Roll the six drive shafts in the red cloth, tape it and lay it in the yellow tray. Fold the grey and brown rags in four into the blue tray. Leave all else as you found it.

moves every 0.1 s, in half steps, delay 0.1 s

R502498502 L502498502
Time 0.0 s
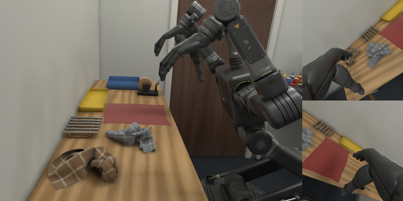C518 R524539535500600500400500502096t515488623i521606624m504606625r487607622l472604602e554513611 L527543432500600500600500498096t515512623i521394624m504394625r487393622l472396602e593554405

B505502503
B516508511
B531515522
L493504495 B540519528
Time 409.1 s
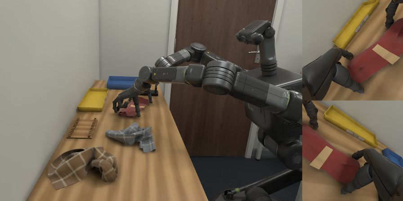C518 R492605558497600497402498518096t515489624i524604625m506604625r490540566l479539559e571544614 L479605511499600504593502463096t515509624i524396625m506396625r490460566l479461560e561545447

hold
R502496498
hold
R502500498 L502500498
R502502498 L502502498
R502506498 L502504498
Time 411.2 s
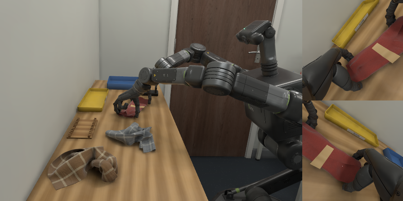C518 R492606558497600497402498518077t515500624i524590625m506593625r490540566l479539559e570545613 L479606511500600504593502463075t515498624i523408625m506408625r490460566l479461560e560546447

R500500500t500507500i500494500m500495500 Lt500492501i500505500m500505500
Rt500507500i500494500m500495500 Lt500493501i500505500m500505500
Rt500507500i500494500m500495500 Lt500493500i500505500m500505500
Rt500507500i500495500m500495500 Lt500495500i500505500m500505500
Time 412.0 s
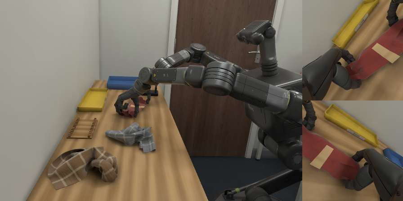C518 R492606558498600497402498518055t515509624i524577625m506581625r490540566l479539559e570545613 L479606511500600504593502463056t515491624i523420625m506420625r490460566l479461560e560546447

Rt500506500i500495500m500495500 Lt500494500i500505500m500505500
Ri500495500m500496500 Li500505500m500505500
Rt500506500i500495500m500496500 Lt500494500i500505500m500505500
Ri500495500m500496500 Li500505500m500505500
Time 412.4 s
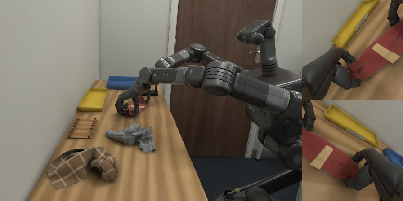C518 R492606558498600497402498518046t515512624i524571625m506576625r490540566l479539559e570545613 L479606511500600504593502463048t515489624i523425625m506426625r490460566l479461560e560546447

Rt500506500i500495500m500496500 Lt500494500i500505500m500504500
Ri500495500m500496500 Lt500494500i500505500m500504500
Rt500506500i500495500m500496500 Li500505500m500504500
Ri500495500m500496500 Lt500494500i500506500m500504500
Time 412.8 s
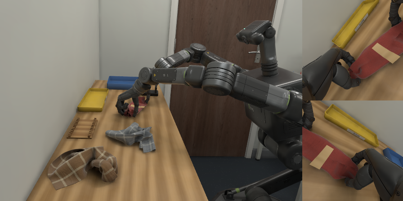C518 R492606558498600497402498518038t515515624i524566626m506571625r490540566l479539559e570545613 L479606511500600504593502463040t515486624i523431626m506431625r490460566l479461560e560546447

Rt500506501i500494500m500496501 Lt500494500i500506500m500504500
Rt500506500i500494499m500496500 Lt500494500i500506500m500504500
Rt500506500i500494500m500495500 Lt500493500i500506500m500504500
Rt500508500i500494500m500495500 Lt500493500i500506500m500505500
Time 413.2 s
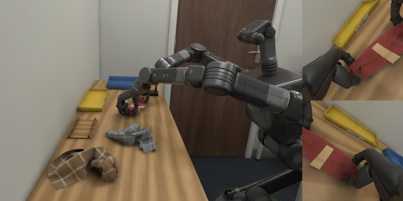C518 R492606558498600497402498518030t515518625i524560625m506566625r490540566l479539559e570545613 L479606511500600504593502463032t515484625i524437626m506436625r490460566l479461560e560546447

Rm500495500 Lt500493500i500507499m500505500
Rt500507500i500494500m500495500 Lt500492499i500507499m500505500
Rt500508500i500494500m500495500 Lt500492499i500507499m500505500
Rt500509499i500493499m500495500 Lt500492500m500505500
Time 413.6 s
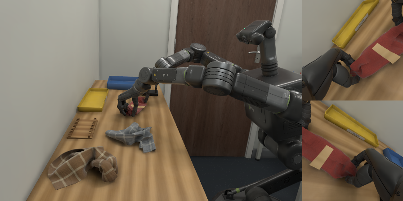C518 R492606558498600497402498518020t515522625i524554626m506560625r490540566l479539559e570545613 L479606511500600504593502463020t515479625i524445625m506442625r490460566l479461560e560546447

Rt500509499i499493498m500495500 Li500505500m500505500
Rt500510499m500495500 Lt500493500i500505500m500505500
Rm500495500 Lt500491499i499506499m500505500
Rt500508500m500495500 Lt500490499m500505500
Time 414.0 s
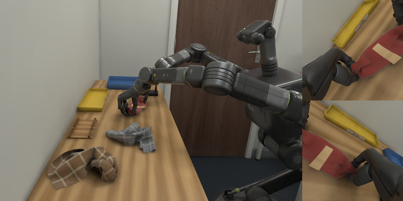C518 R492606558497600497402498518008t515528625i524549625m506554626r490540566l479539559e570545613 L479606511499600504593502463011t515475625i525449626m506448625r490460566l479461560e560546447

Rt500508499m500494499 Lm500504500
Rt500509499m500494499 Lt501491499i499502499m500503500
Rt500510499 Lt501495499m500500499
Rt500511497m500497498 Lt502485496i498506497m500505497r500500499l500500499
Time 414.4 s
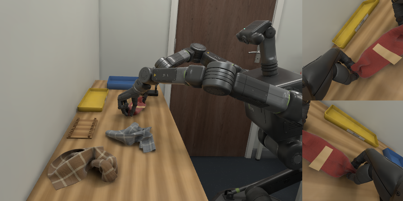C518 R492606558497600497402498518003t515531625i524549625m506550626r490540566l479539559e570545613 L479606511499600504593502463005t514471625i524451625m506452626r490460566l479461560e560546447

Rt501521493i497492497m499492495r500500497l500500498 Lt503476492i497510496m499509495r500500497l500500497
Rt502530488i495487494m498487492 Lt504469488i496512494m498512493l501500497
Rt502530488i495486494r500500497l501500497 Lt504470489m498510494r500500497
Rm498487493r500500497 Lr500500497l501499497
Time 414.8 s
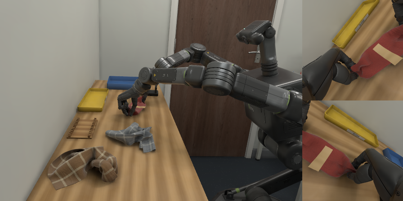C518 R492606558497600497402498518001t515533625i520549625m507548625r490540564l479539558e570545613 L479606511499600504593502463000t514469624i525453625m507455624r490460563l479461557e560546447

Ri500485493r500500497l501501498 Li494511495m498509495
Ri498486494r500500497l500500498 Lt503471489i493512495r500500497
Rr500500497l500500498 Lr500499497l500500498
Rl500500498 Ll500500498
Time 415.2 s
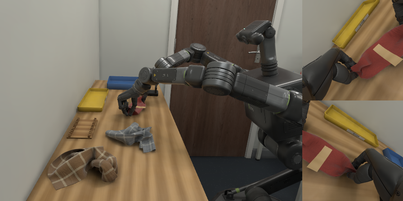C518 R492606558497600497402498518000t516533625i523549625m506548625r490540560l479540555e570545613 L479606511499600505593502463000t515468625i526453625m506456624r490460560l479460554e560546447

Rt502531488r500501497l500501498 Lr500499497l500500498
Rm498487492l500501498 Ll500499498
Lr500499498
Rr499501499l500501499
Rr499501499l500501499 Lr500499499l500499499
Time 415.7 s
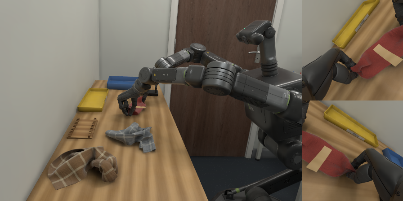C518 R491606558497600497402498518000t517533625i525548625m507549626r490541557l479541552e570545613 L479606511499600505593503463000t515468625i526453625m507456624r490458556l478459551e560546447

Lr499498499
Rr500501499
hold
Rr500501499
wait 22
R505502497 L504502501
R505498497 L504498501502500500500
R505494497498500502500 L504496501
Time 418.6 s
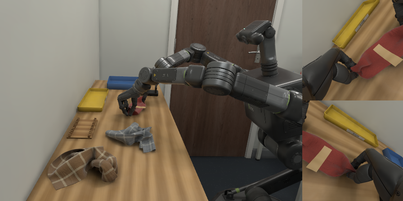C518 R492606558497600497402498518000t517533625i525548625m507549626r490543556l478542551e570545613 L479606511499600505593502463000t515468625i526453625m507456624r489457556l478458551e560546447

R505490497497500504500m497486492 L504492501504500501500
R505488497497500504500 L504488501
R503486496497500504500 L504486499504500501500
R503486496496500501500 L504486499504500501500
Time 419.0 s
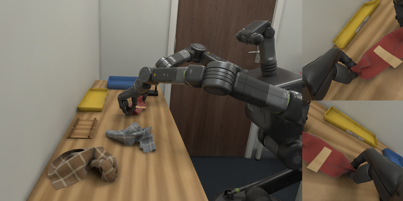C518 R492605558496600496402497518000t517533625i525548625m507549626r490543556l478542551e571545614 L479605511499600506593503463000t515467625i526453625m507456624r489457556l478458551e561545446

R503486496496500501500 L504486501506500499500
R503486496 L502486500
R503486496497500504500 L502488498504500499500
R503486496495500503500 L504488499
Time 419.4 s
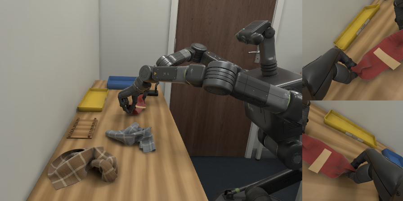C518 R492602557495600493402496518000t517533625i525547625m508549626r490543556l478542551e572545615 L479602512499600509593504463000t515467625i526453625m507456624r489457556l478458551e561545445

R503486496 L504486499504500501500
R503486496498500502500 L504484501506500501500
R503486496498500502500 L502484500506500499500
R503488496496500501500 L502486500
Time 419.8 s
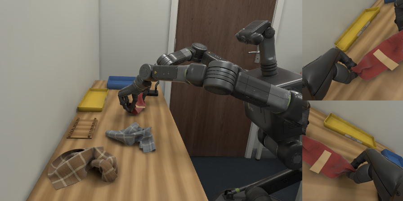C518 R492600557493599491402495519000t517533625i525547625m508549626r490543556l478542551e573544616 L479600512499599512593505463000t515467624i526453625m507456624r489457556l478458551e561544444

R503488496496500501500 L502488498504500499500
R503488496 L504488501
R503490496498500502500e499494496 L504490499
hold
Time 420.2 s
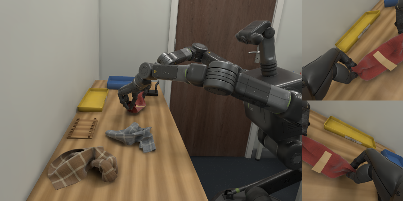C518 R492598556492599488402495519000t517533625i525547625m507548626r490543556l478542551e574544617 L479598513500599515593506463000t515467624i526453625m507456624r489457556l478458551e561544443

hold
R502498498
hold
hold
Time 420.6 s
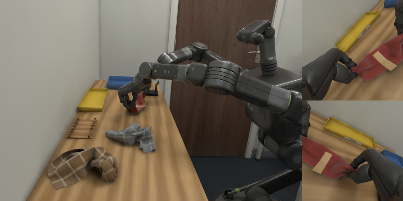C518 R492598556492599487402494519000t517533625i525547625m507548626r490543556l478542551e574543617 L480598513500599515593506463000t515467624i526453625m507456624r489457556l478458551e561544443

R502494498 L504494499
R502490498 L502490498
R502486498 L502484498
R502482498 L502482498
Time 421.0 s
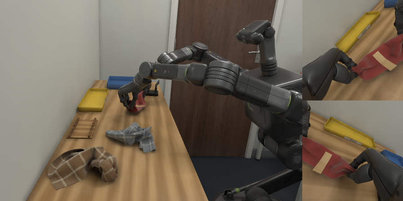C518 R492597556492599487402494519000t516532625i525547625m507548626r490543556l478542551e574543617 L479597513500599515593506463000t515467624i526453625m507456624r489457556l478458551e561544443

R502478498t502532487 L504480499e503494507
R502478498 L505480497
R502478498 L503478496
R502480498 L502480498
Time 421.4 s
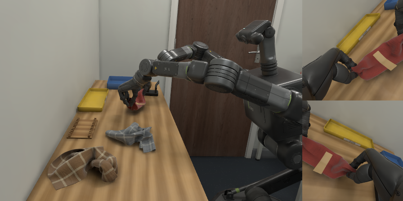C518 R492594556492599488402494519000t516532625i525547625m507548626r490543556l478542551e575542616 L480594513500599515593506463000t515467624i526453625m507456624r489457556l478458551e562542444

R502480498 L502480498
R502480498 L504480499
R502482498 L505484497
R502486498 L503488496
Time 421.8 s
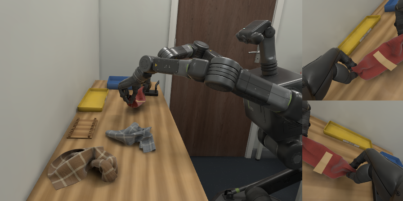C518 R492591556492599488402494519000t516532625i525547625m507548626r490543556l478542551e575541616 L479591513500599515593506463000t515467624i526453625m507456624r489457556l478458551e562541444

L502492498
hold
hold
hold
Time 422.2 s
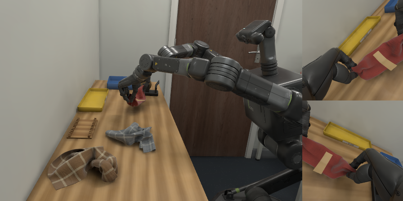C518 R492590556492599488402494519000t516532625i525547625m507548626r490543556l478542551e575541616 L479590513500599515593505463000t515467624i526453625m507456624r489457556l478458551e562541444

hold
hold
hold
B500499500
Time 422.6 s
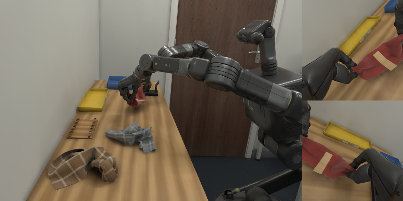C518 R492590556492599488402494519000t516532625i525547625m507548626r490543556l478542551e575541616 L479590513500599515593506463000t515467624i526453625m507456624r489457556l478458551e562541444

B504492500
B511480500
B519467500
B525457500
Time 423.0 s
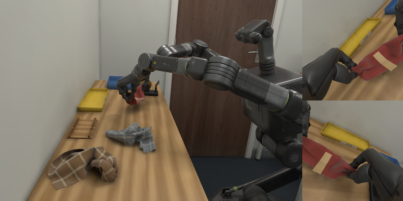C518 R489589560492599488402494519000t516532625i525547625m507548626r490543556l478542551e573541620 L477589517500599516593506463000t515467624i526453625m507456624r489457556l478458551e560541448

B528451500
B526452500
B523458500
B518469500
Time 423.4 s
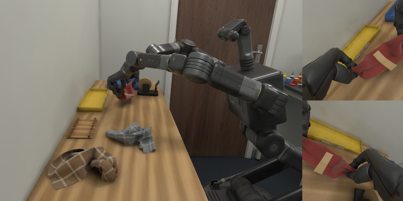C518 R475590581492599487402495519000t516532625i525547625m507548626r490543556l478542551e560541638 L463590538500599515593505463000t515467624i526453625m507456624r489457556l478458551e547541467

L508492489502500500500 B510482500
hold
hold
hold
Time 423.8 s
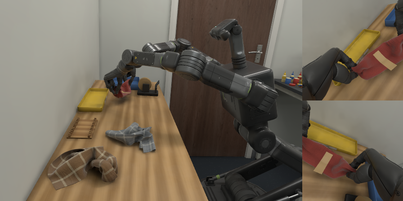C518 R471590587492599487402495519000t516532625i525547625m507548626r490543556l478542551e554540647 L459590543500599515593505463000t515467624i526453625m507456624r489457556l478458551e542541474

hold
L499502506
hold
hold
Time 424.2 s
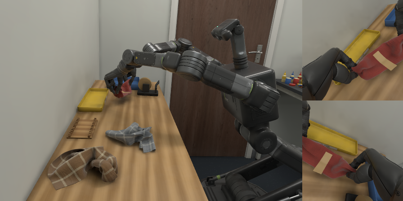C518 R471590587492599487402495519000t516532625i525547625m507548626r490543556l478542551e555541646 L459590543500599515593505463000t515467624i526453625m507456624r489457556l478458551e542541475

hold
hold
hold
hold
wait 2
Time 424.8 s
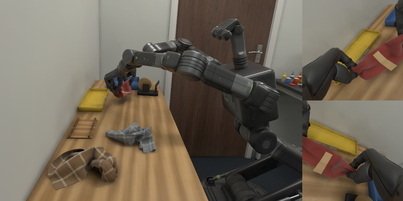C518 R471590587492599488402494519000t516532625i525547625m507548626r490543556l478542551e555541647 L459590543500599515593506463000t515467624i526453625m507456624r489457556l478458551e542541475

hold
R498496498500498502500 L501494496
R492494497 L497494495502496502500
R483494495501496504500 L491494492501494504500
R473494493501492506500 L487494492503492507500
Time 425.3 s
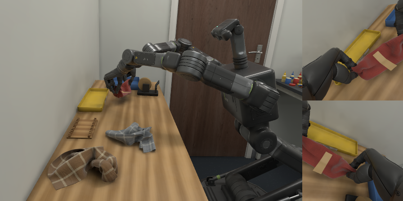C518 R471590586491599487402494518000t517532625i525547625m507548626r490543556l478542551e554541646 L458590543499599516593506464000t515467624i526453625m507456624r489457556l478458551e542541475

R465492494501490508500 L482492489502490509500
R461490493500490510500 L478492488502488509500
R459490490500490510500 L476490487502486509500
R459492490500490510500 L476490487502486509500
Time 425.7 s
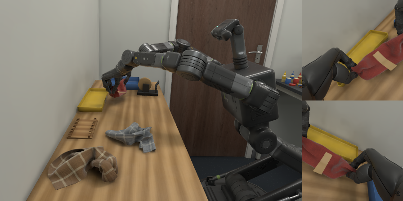C518 R463589585487598487401489512000t517532625i525547625m507548626r490543556l478542551e551542644 L454589541493598516595511471000t515467624i526453625m507456624r489457556l478458551e542541475

R457490490500490510500 L478490486502486511500
R457492490500490510500 L478492486504488511500
R459492492500490510500 L478492488502488509500
R459494492500490510500 L476494489502488509500
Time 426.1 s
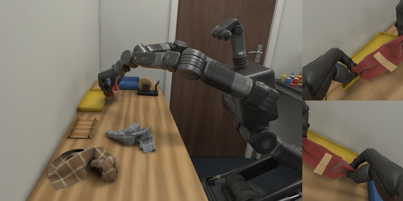C518 R453588583482597486402482504000t517532626i525547625m507548626r490543556l478542551e548544640 L448588539485597517596518481000t515467624i526453625m507456624r489457556l478458551e542540476

R459494490500492510500 L476494489502488509500
R459496490498492510500 L474496487502490509500
R459494488498492510500e475510471 L474496489501490508500
R459494490499492508500e477510469 L474496489501490508500e488530520
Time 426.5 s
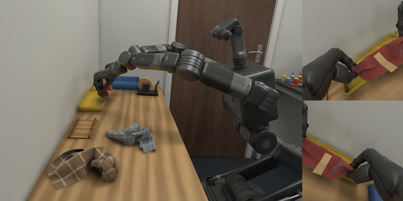C518 R444588582476596485403476498000t517532626i525547625m507548626r490543556l478542551e544547636 L442588537478596517596524489000t515467625i526453625m507456624r489457556l478458551e541542479

R457494490501492508500 L476496489501488508500e487538516
R459498490500492510500 L476498487502490509500e490536512
R463498489498492510500 L477500490502490509500e490532519
R469498492499494508500 L479498492501492508500e494530521
